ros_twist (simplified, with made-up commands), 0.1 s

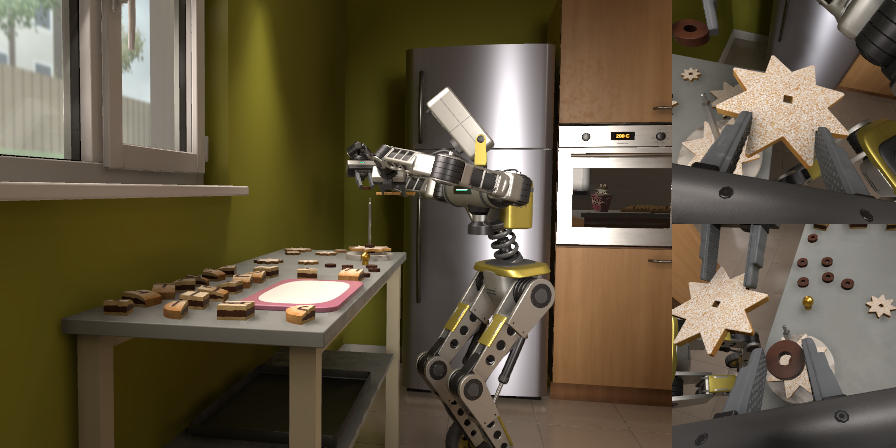R 357 -271 1087, 9 76 -65, 99 -12 0, 35. L 314 -122 1068, -48 -70 -53, -83 56 0, 61. Base. Camera 1254 1985 1072, -33 -94 -5, -95 33 1

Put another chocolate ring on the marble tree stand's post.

right_twist: {linear: {x: 0.022, y: 0.119, z: 0.000}, angular: {x: 0.00, y: 0.00, z: 0.00}}
right_gripper: {position: 0.032}
left_twist: {linear: {x: 0.155, y: -0.108, z: -0.004}, angular: {x: -0.06, y: 0.03, z: 0.08}}
left_gripper: {position: 0.058}
cmd_vel: {linear: {x: 0.000, y: 0.000}, angular: {z: 0.00}}
